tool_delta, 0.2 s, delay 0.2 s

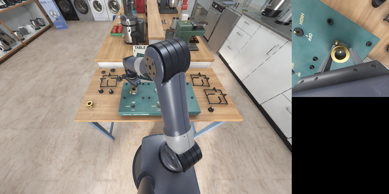R -88 562 471, 0 100 0, -71 0 71, 57. Base. Head 0 55. Camera 655, 0 82 57, 100 0 0

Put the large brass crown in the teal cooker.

R500500503500500500510 B500500500 E500500
